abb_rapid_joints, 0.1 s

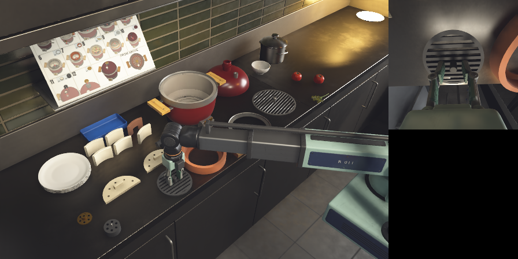R joints -36 86 143 143 0 -86 36, 654 437 26, 0 0 -100, 0 -100 0, 38. Torso joints 715. Base. Camera -44 955 1028, 56 -50 -65, -67 -75 0
MoveAbsJ [-35.9,86.1,143.3,143.3,0.0,-85.9,36.1], vmax, fine, tool0;
g_MoveTo 38.2;
Set_torso [715.0];
Set_base [0.0,0.0,0.0];

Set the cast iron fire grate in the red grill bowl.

g_MoveTo 0.2;
Set_base [-0.1,0.0,0.0];
